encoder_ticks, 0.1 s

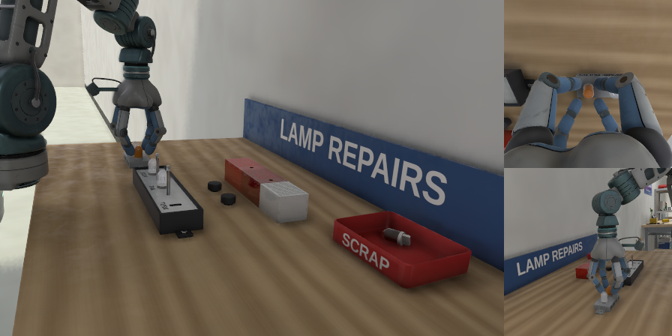R joints 16 -64 10 114 0 56 -1, 450 203 898, 0 0 -100, 67 74 0, 39, tips 0 -29 157, 29 0 157, 0 29 158, -30 0 158. Torso joints 527. Base. Camera 340 -815 1130, 36 90 -27, 93 -36 5
2233,1325,2165,3344,2047,2682,2040,39,0,-29,157,29,0,157,0,29,158,-30,0,158,527,0,0,2048

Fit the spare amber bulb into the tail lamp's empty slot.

2234,1323,2177,3355,2047,2658,2041,39,0,-29,157,29,0,157,0,29,158,-29,0,158,527,0,0,2048
